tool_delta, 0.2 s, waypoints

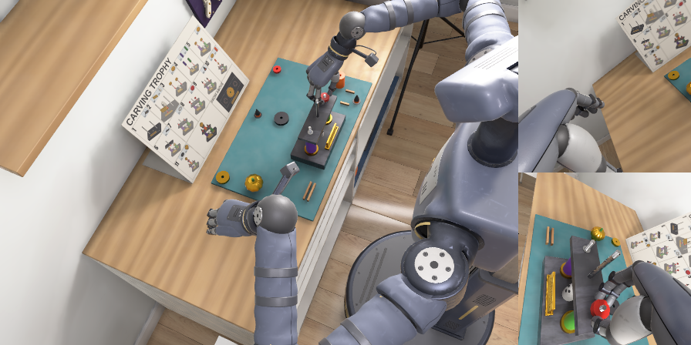R 37 1151 826, -1 100 -2, -84 -1 -55, 19, tips 15 30 124, 24 64 125, 7 64 125, -10 43 56, -22 42 50. L -161 952 361, 0 100 0, 91 0 -42, 96, tips 15 12 123, 21 -106 124, 4 -106 125, -13 -107 122, -28 -104 102. Base. Camera 2114, -12 88 45, 99 13 0

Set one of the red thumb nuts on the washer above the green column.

R500500501500500536485t503519494i497489497m500494498r500500500l501500500 L500500500 B500500500
